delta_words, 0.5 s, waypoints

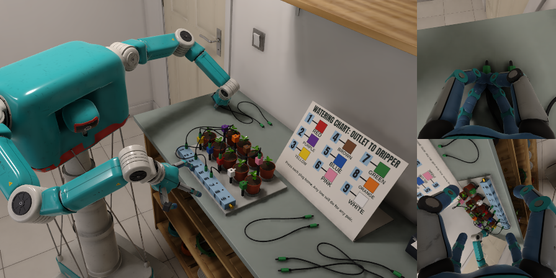R -75 755 808, 48 76 44, -77 12 63, 100, tips 0 -57 124, 57 0 123, 0 57 123, -57 0 123. L 44 989 1665, -23 72 65, 50 -49 72, 2, tips 0 6 117, 6 0 117, 0 -9 119, -10 0 120. Base. Camera 1003, 0 59 81, 100 0 0

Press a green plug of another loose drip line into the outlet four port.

R right 0 open 1t500500500i500500500m500500500r500500500 L up 5 tipaway 0 close 2t500490495i481500488m500523485r524500484 B500500500
